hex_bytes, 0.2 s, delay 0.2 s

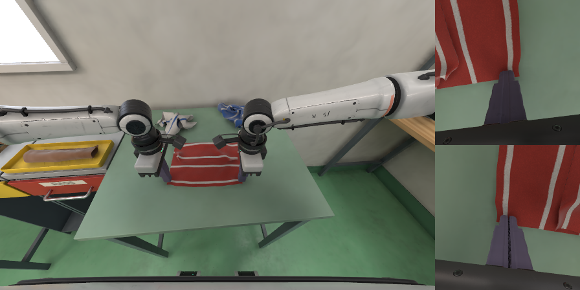R 85 451 254, 0 100 0, -1 0 100, 1. L -175 451 252, 0 100 0, 1 0 -100, 0. Base. Head 0 48. Camera 1314, 0 74 67, 100 0 0

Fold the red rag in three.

8047FC7C67FF7F4800F598088047CC800800800FFF800800800800800
